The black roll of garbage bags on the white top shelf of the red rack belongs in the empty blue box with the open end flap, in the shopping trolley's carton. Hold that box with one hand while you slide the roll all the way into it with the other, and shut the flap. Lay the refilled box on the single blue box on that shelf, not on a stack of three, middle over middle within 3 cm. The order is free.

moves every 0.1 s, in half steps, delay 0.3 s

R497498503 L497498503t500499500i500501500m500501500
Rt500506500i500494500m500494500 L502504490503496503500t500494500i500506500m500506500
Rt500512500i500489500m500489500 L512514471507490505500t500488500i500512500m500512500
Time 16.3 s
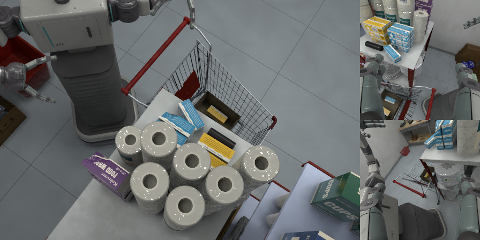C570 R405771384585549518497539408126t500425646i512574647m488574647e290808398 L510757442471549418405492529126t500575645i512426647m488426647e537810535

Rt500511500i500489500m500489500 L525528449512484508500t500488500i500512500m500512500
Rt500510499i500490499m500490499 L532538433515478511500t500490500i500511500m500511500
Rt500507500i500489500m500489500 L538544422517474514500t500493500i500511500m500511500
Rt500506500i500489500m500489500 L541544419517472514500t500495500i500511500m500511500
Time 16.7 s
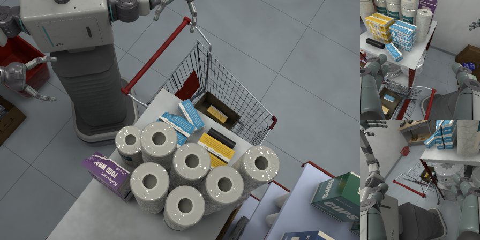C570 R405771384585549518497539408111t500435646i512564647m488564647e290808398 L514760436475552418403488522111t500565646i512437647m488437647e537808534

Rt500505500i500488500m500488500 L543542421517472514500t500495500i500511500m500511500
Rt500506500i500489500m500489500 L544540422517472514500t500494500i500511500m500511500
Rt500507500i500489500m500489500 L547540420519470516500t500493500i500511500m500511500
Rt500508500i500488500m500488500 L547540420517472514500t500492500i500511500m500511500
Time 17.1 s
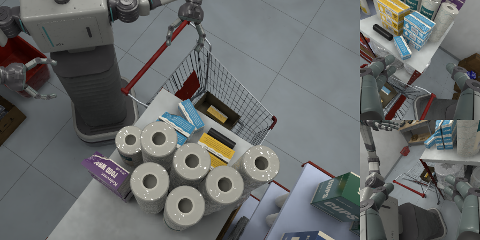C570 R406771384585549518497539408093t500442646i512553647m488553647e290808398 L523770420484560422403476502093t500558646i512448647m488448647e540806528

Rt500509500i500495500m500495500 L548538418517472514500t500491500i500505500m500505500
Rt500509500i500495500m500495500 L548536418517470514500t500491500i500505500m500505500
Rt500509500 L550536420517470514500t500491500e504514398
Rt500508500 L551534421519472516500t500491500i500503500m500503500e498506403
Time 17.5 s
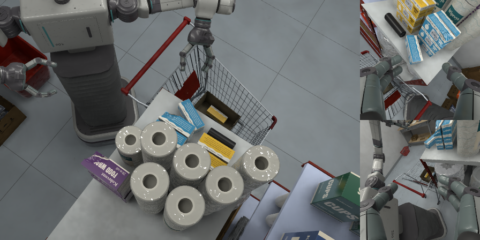C570 R406771384585549518497539408069t500452646i512539647m488539647e290808398 L536781400492570429409465475070t500548646i512461647m488461647e546807506

Rt500506499i500492499m500492499 L552532423517472514500t500494499i500508499m500508499e491500404
Rt500501500i500499500m500499500 L554530422519472513500t500499500i500501500m500501500e485496407
Rt500506499i500496499m500496499 L555530420519472513500t500499500
Rt500501500i500503500m500503500 L557526422517472514500
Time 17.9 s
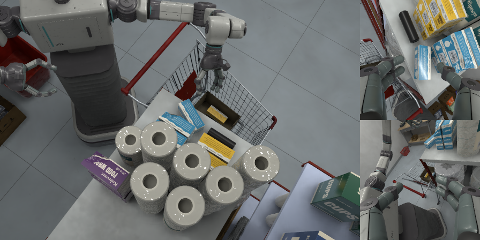C570 R406771384585549518497539408057t500462646i512536647m488536647e290808398 L548790382497579439422460452056t500538646i512465647m488465647e545809484

L555524426516472513500
Rt500498500 L548518437513476509500
L538514452511482506500
L527508466507486505500
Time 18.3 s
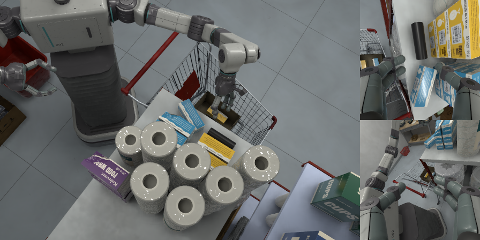C570 R406771384585549518497539408053t500464645i512535646m488535646e290808398 L561798364499587451439460432055t500537646i512465647m488465647e540805464

L516500481504490502500
L506496495
hold
hold
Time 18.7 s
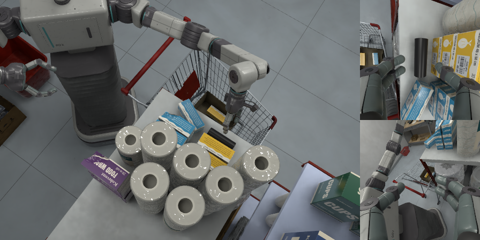C570 R405771384585549518497539408056t500463645i512536646m488536646e290808398 L568801356499590457449462423055t500537646i512465647m488465647e533798453

hold
hold
R496498501
R494496502 L493492504
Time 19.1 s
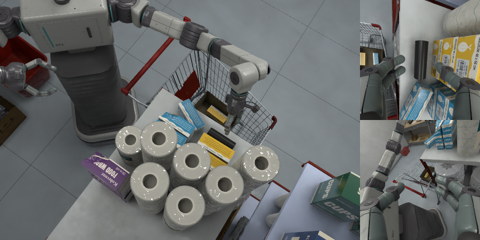C570 R406771384585549518497539408056t500463645i512536646m488536646e290808398 L569801356500590457449463423055t500537646i512465647m488465647e533798453

R493496504
L494492505
hold
L497496503
hold
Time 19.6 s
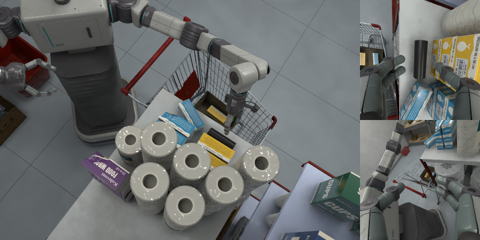C570 R405771384585549518497539408056t500463645i512536646m488536646e289808398 L568800356500590457449463423055t500537646i512465647m488465647e533798453

L496508495
L493528485502500499500
L492544478
L492554472503502500500
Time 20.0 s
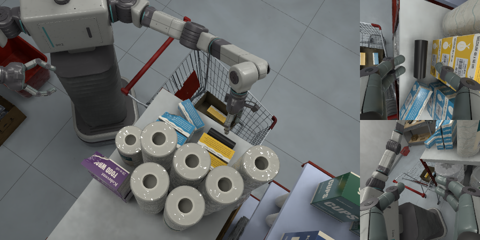C570 R405771384585549518497539408056t500463645i512536646m488536646e289808398 L568800356500590456449462423055t500537646i512465647m488465647e533798453

L493552474502502499500
L494544478
L497534487
R497496505 L496530490
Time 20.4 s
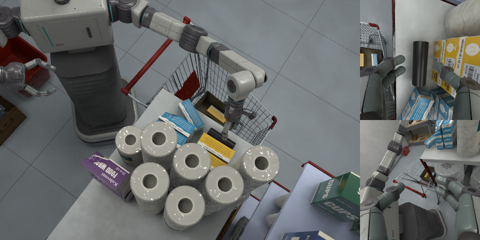C570 R405771384585549518497539408056t500463645i512536646m488536646e289808398 L567811350500591458448464422055t500537646i512465647m488465647e532803450

L498518494
L496506498
L496496501500500500500
hold
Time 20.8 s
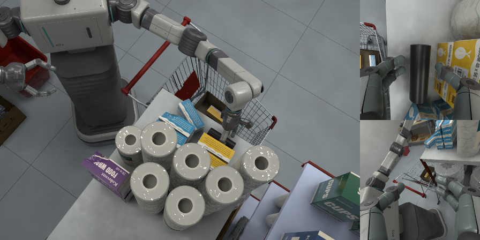C570 R405771384585549518497539408056t500463645i512536646m488536646e289808398 L567819347500591458448464422055t500537646i512465647m488465647e532806449

Lt500499500i500501500m500501500
Lt500495500i500505500m500505500
hold
Lt500495500i500505500m500505500
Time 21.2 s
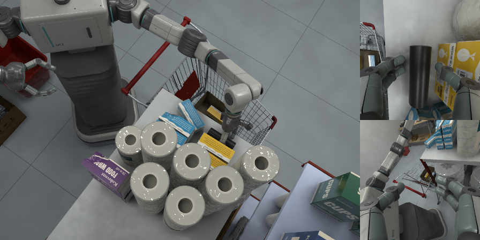C570 R405771384585549518497539408056t500463645i512536646m488536646e290808398 L567820346500591458448464422055t500537646i512465647m488465647e532805449

Lt500494500i500506500m500506500
Lt500494500i500506500m500506500
Lt500494500i500506500m500506500
Lt500499500i500506500m500500499
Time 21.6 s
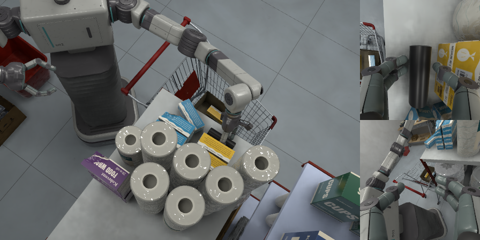C570 R405771384585549518497539408056t500463645i512536646m488536646e290808398 L567820346500591458448464422044t500531646i512470647m488470647e532805449

Lt500497499i500502499m500502499
Lt500485495i500510497m500512497
Lt500473489i500518493m500520494
Lt500468485i500524491m500525491
Lt500469486
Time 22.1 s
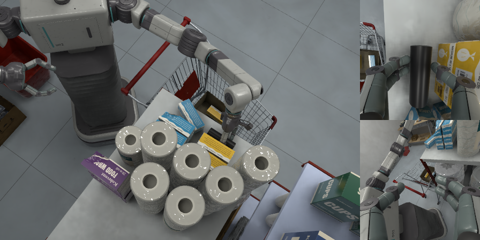C570 R405771384585549518497539408056t500463645i512536646m488536646e290808398 L567820346500591458448464422037t500528646i512475647m488473647e532805449

R504498505500502500500 L498482507t500470487i500524491m500525491
R516496510501504502500 L502460511
R533496517504504505500 L506438516
R547496520505506506500 L507422520
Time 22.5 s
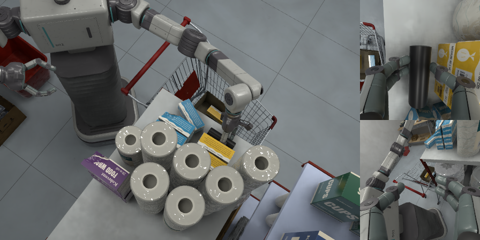C570 R406771384585549518497539408056t500463645i512536646m488536646e290808398 L567819347500591458448465422034t500525645i512475646m488473646e532805449

R555494521507510508500 L499416530500496503500
R562494526508510509500 L486416539499492508500
R563494527508510509500 L468432552499488514500
R563494527507510508500 L447456564499482520500
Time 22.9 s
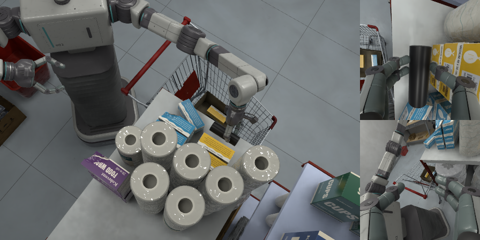C570 R416771387584553516490543410056t500463645i512536646m488536646e296803395 L569804350500591458449464422034t500525645i512475646m488473646e530795448

R566494527507512508500 L432472572498478525500
R565496526509512508500 L430480572498476528500
R565496526509510508500e554462493 L427482571499476530500
R563494524507510508500 L426486570499478530500
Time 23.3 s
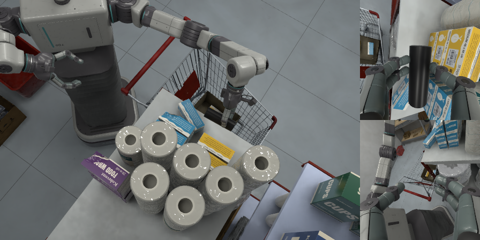C570 R431770393581558513480547414056t500463645i512536646m488536646e308796391 L559794363493590456465456417034t500525645i512475646m488473646e536799457

R563494524507510508500 L423488570498478528500e525528560
R562494523507510508500 L426492570498478528500e524520567
R565494526508512509500 L425494573499476530500
R565496526508512509500 L427496571499476530500
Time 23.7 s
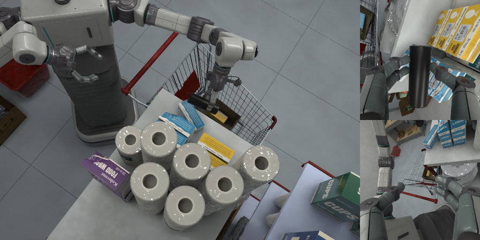C570 R446770398577562511471550419056t500463645i512536646m488536646e320787390 L543791377483586452490450414034t500525645i512475646m488473646e542807470

R562496526508510506500 L428498570498478528500
R563494524508510506500 L426500570498478528500
R561494524507510508500 L426500570498478531500
R555494524505510506500 L427500571498478531500
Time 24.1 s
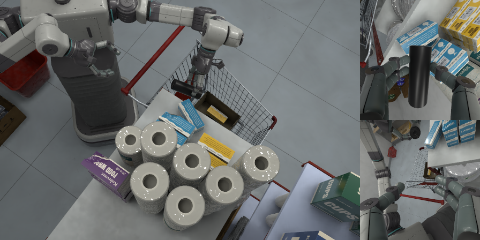C570 R461769403574567509461553425056t500463645i512536646m488536646e335780392 L528791392475581447516449416034t500525645i512475646m488473646e546811488

R548494522505508506500e552474521 L429500567498478528500t500471488i500525491m500526491
R538494517504506505500 L436500558498482523500
R528496510503506503500 L450500546499486520500
R521498509504504502500 L462500533500490516500
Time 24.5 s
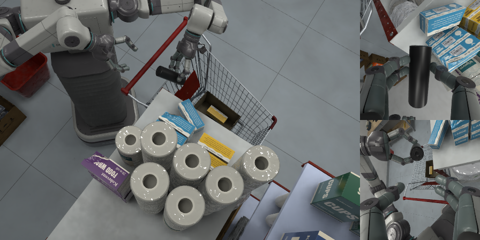C570 R474769408570571507452554430056t500463645i512536646m488536646e348773396 L512791406469574440541453422034t500525645i512475646m488473646e544805514

R512498505 L476500518501494510500
R504498502500502500500
hold
R495496504
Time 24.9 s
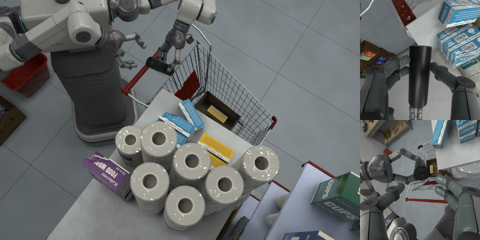C570 R479769410569572507449555433056t500463645i512536646m488536646e354772398 L504792414467570437552458426034t500525645i512475646m488473646e540801527

hold
hold
L495496504
R495496504
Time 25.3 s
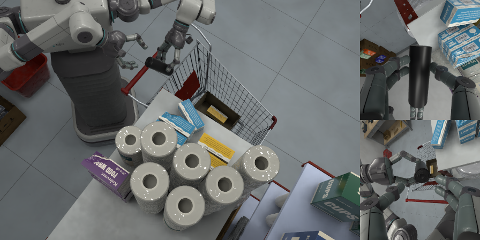C570 R480769410569572506449554433056t500463645i512536646m488536646e354771398 L504792414466570437552458426034t500525645i512475646m488473646e539801528

R495496504
R495496504
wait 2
R508514501502498499500
R521532500
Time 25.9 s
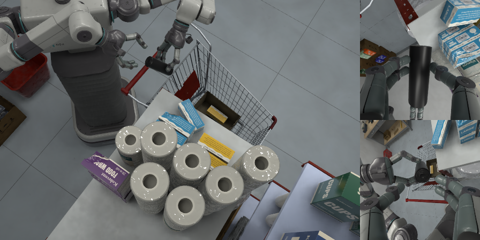C570 R479768410569572506449554433056t500463645i512536646m488536646e354771399 L504792414466570437552458426034t500525645i512475646m488473646e539801528

R531544499502498499500
R535544501
R530536504
R521522506
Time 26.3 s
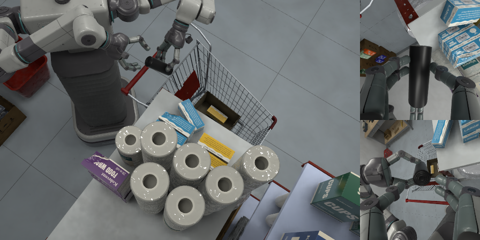C570 R484775410569572508450555433056t500463645i512536646m488536646e356774398 L504792414467570437552458426034t500525645i512475646m488473646e539801528

R507510505
hold
hold
R497496503
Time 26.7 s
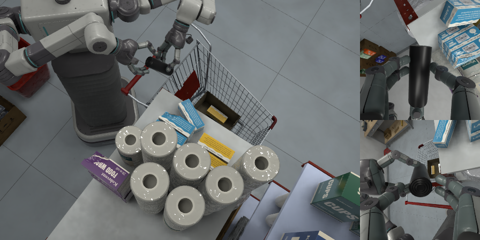C570 R490781410569572508450555433056t500463645i512536646m488536646e360777398 L504792414466570437552458426034t500525645i512475646m488473646e539801528

Rt500503500i500497500m500497500
Rt500505500i500495500m500495500
hold
Rt500505500i500495500m500495500
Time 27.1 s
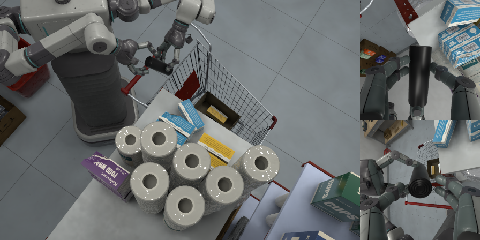C570 R489781410569572508450555433055t500463645i512536646m488536646e360777397 L504792414466570437552458426034t500525645i512475646m488473646e539801528

Rt500505500i500495500m500495500
Rt500505500i500495500m500495500
Rt500505500i500495500m500495500
Rt500505500i500495500m500495500
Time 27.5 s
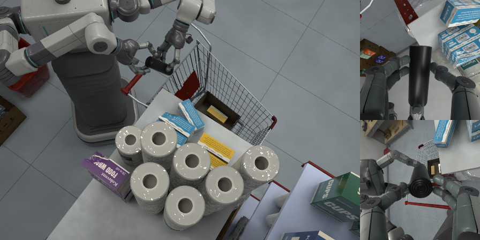C570 R490781410569572508450555433043t500469645i512530646m488530646e360777397 L504792414466570437552458426034t500525645i512475646m488473646e539801528

Rt500499500i500501500m500495500
Rt500506498i500495499m500496499
Rt500518494i500486496m500488496
Rt500530488i500478493m500480493 Lt500472489i500525490
Rt500531487i500477492m500478492
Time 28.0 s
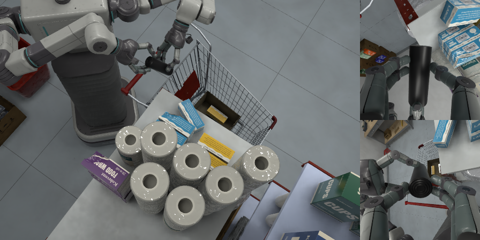C570 R490781410569572508450555433038t500471646i512527647m488526647e360777397 L504792414466570437552458426034t500525645i512475646m488473646e539801528

Ri500476492m500477492
hold
hold
hold
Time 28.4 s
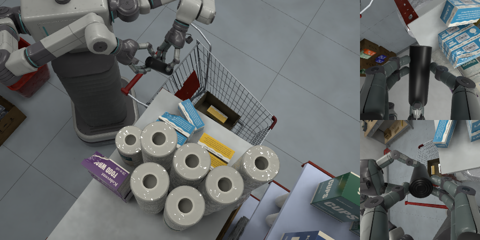C570 R490781410569572508450555433034t500474645i512526646m488525646e360777398 L504792414466570437552458426034t500526645i512475646m488474646e539801528

hold
R496496501
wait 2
Lt500478492i500519493m500519494
Lt500492498i500507498m500507498
Lt500501500i500499500m500499500
Lt500501500i500499500m500499500
Lt500502500i500498500m500498500
Lt500502500i500498500m500498500
Lt500505500i500494500m500495500
Lt500511500i500489500m500490500
Lt500511500i500489500m500490500
hold
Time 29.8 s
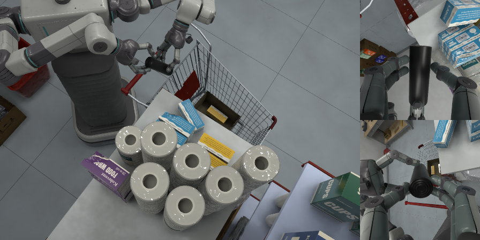C570 R490781410569572508450555433034t500474645i512526646m488525646e360777398 L504792414466570437552458426041t500529645i512472646m488471647e539801528

hold
Li500498500
L500500503
L514514504
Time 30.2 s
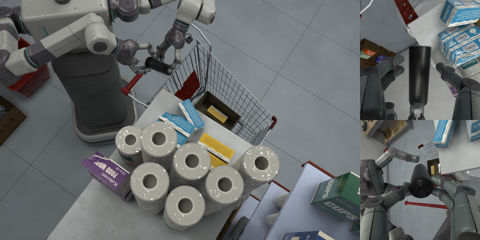C570 R490781410569572508450555433034t500474645i512526646m488525646e360777398 L504792414466570437552458426062t500540645i512461646m488461647e539801528

R497498503 L531532505
L549552508499500498500
L559570510499502496500
L558584508502506490500
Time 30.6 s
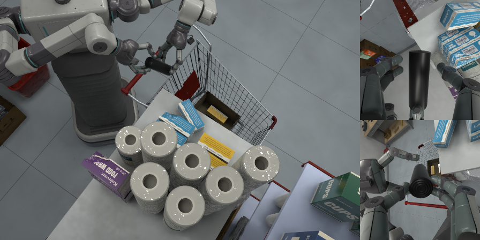C570 R490781410569572508450555433034t500474645i512526646m488525646e360777398 L508796414466570437552458426063t500541645i512460646m488460647e537801532

L546588505505508485500
L540596500507510481500
L534598500507512478500
L533598501507514475500e503504497
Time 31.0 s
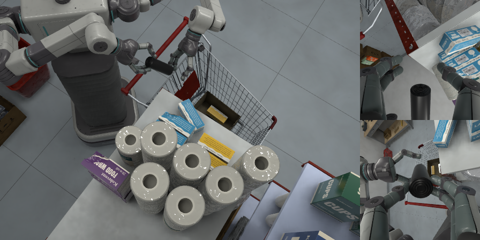C570 R490781410569572508450555433034t500474645i512526646m488525646e360777398 L519811415468572439548456424063t500541645i512460646m488460647e534801539

L531596502507514475500
L531596502507514475500
L531598502507514475500
L533598501507514475500
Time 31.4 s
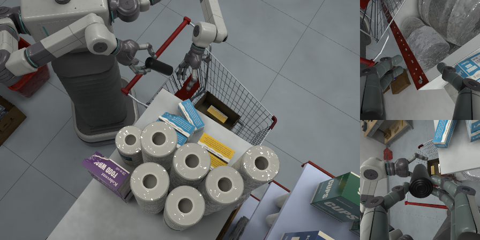C570 R490781410569572508450555433034t500474645i512526646m488525646e360777397 L529836415476581447530454417063t500541645i512460646m488460647e534801539

L533596501507512475500
L533596501507512475500e513508478
Re500496503 L531596502506514476500e515512474
L531596502506514476500e515510471
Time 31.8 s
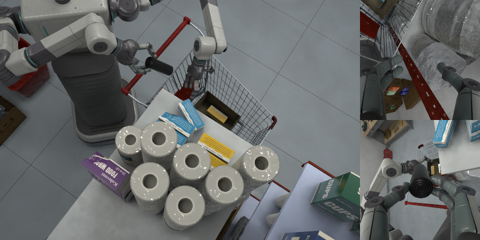C570 R490781410569572508450555433034t500474645i512526646m488525646e360777397 L537859415486587454513455412063t500541645i512460646m488460647e536800536

L533596501507512475500e517508464
L533598501507512475500e518514460
L533596501507514475500e517518459
L533594501507514475500e517522459
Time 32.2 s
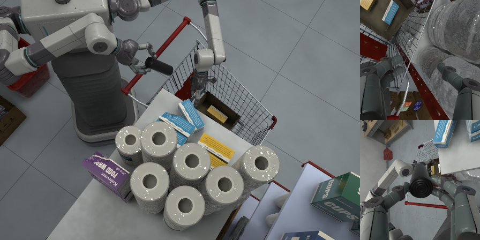C570 R490781410569572508450555433034t500474645i512526646m488525646e360776398 L545881416497591459496459409063t500541645i512460646m488460647e539802529

L531600502507514475500e518530453
L531592499505514475500e515530453
L531598502507514475500
L531598502507512475500
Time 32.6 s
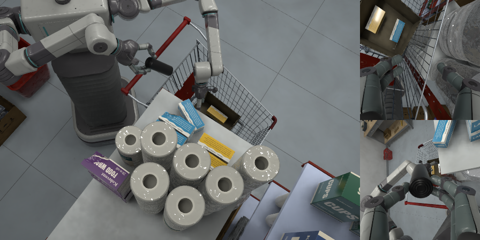C570 R490781410569572508450555433034t500474645i512526646m488525646e360776398 L553903415510593464479467408063t500541645i512460646m488460647e543807520

L533594501507512475500
L533598501507514475500
L533598501506514474500
L531596502506514474500
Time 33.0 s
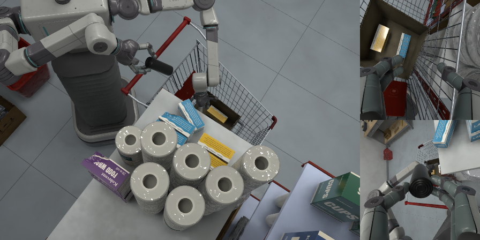C570 R490781410569572508450555433034t500474645i512526646m488525646e360776398 L561926415523592468464478409063t500541645i512460646m488460647e545815509

L531596502506514476500
L530586501506512479500
L525576502506510479500
L518556503504508483500
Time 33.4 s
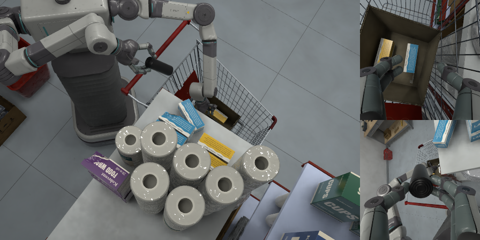C570 R490781410569572508450555433034t500474645i512526646m488525646e360776398 L569948415536588469451490413063t500541645i512460646m488460647e545826497

L513536502504504489500
L507514502
L500502500500500497500
hold
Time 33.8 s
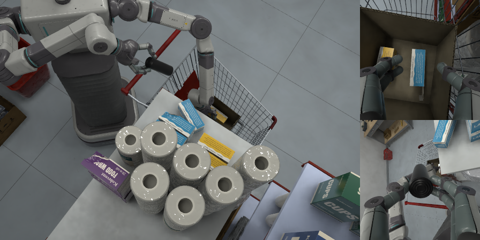C570 R490781410569572508450555433034t500474645i512526646m488525646e360776398 L574962416544585470445499417063t500541645i512460646m488460647e543836489

L497496503
L497498503
Ri500475491m500476491 L498518501e494512481
L501540502
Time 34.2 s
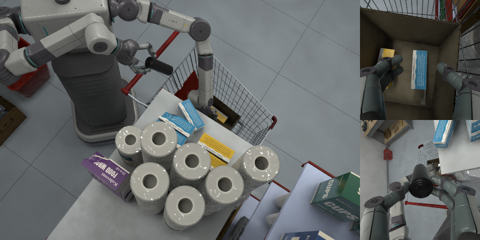C570 R490781410569572508450555433034t500474645i512526646m488525646e360776398 L574963416545584470445500417063t500541645i512460646m488460647e543837489

L504558499
L504574502
L503572500
L502564499
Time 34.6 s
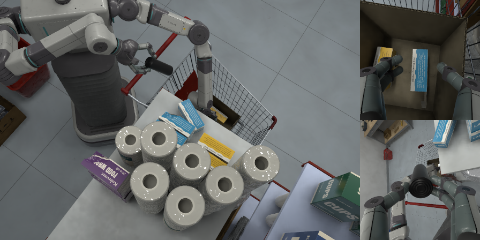C570 R490781410569572508450555433034t500474645i512526646m488525646e360776398 L575971415545585471445500417063t500541645i512460646m488460647e540842484

L502554499
L500548500
L500538500
L500528500
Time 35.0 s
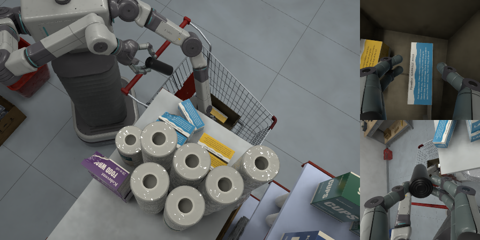C570 R490781410569572508450555433034t500474645i512526646m488525646e360776398 L576987415545585471445500417063t500541645i512460646m488460647e532855476

L498514501
hold
hold
hold
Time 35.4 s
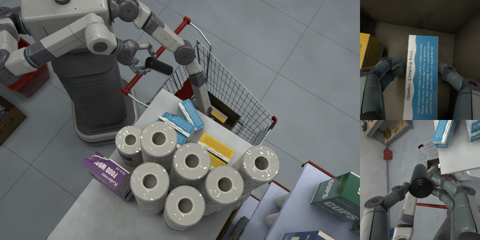C570 R490781410569572508450555433034t500474645i512526646m488525646e360776398 L577994415545585471445500417063t500541645i512460646m488460647e526862471

hold
Lt500497500i500503500m500503500
Lt500495500i500505500m500505500
hold
Lt500495500i500505500m500505500
Lt500495500i500505500m500505500
Li500505500m500505500
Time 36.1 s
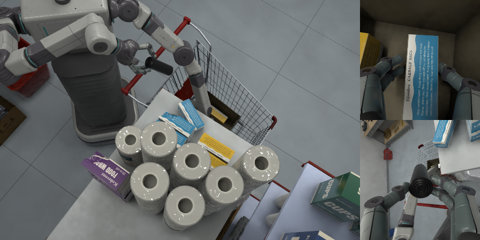C570 R490781410569572508450555433034t500474645i512526646m488525646e360776398 L577994414545584470445500417057t500538645i512463646m488463647e526862471

Lt500495500i500505500m500505500
Lt500501500i500501500m500505500
Lt500498500i500501500m500501500
Lt500494499i500504499m500504499
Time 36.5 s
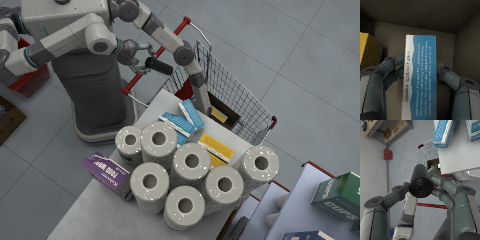C570 R490781410569572508450555433034t500474645i512526646m488525646e360776398 L577994414545584470445500417048t500533645i512468647m488468647e526862471

Lt500489498i500507499m500506499
hold
L497492503t500489498i500508499m500508499
L497470503i500509498m500509498
L497442503
L498412504e555426537
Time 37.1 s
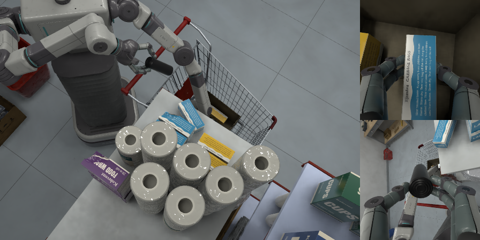C570 R490781410569572508450555433034t500474645i512526646m488525646e360776398 L577994414545584470445500417045t500532645i512469647m488469647e526862471

L495396504
L497386503
L495388504500500503500
R496496501 L494384502500496506500
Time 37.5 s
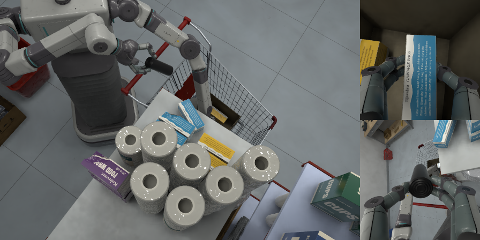C570 R490781410569572508450555433034t500474645i512526646m488525646e360776398 L577980414545584470445500417045t500531645i512470646m488470647e537847480

L490386504497494508500
L485386505495490512500
L481390509495486515500
L477390510492482518500
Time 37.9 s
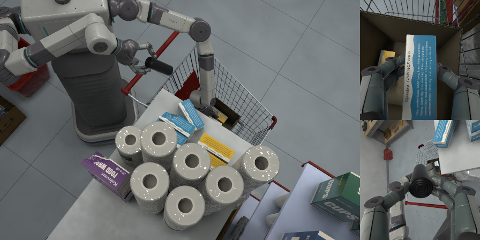C570 R490781410569572508450555433034t500474645i512526646m488525646e360776398 L576956415543585470446498416045t500531645i512470646m488470647e544830493

R493494504500500497500 L475390511490480522500
R479488503502498490500 L472390511491480523500
R463482500503498485500 L471388509491480523500
R449478496504498480500 L468388509488478523500
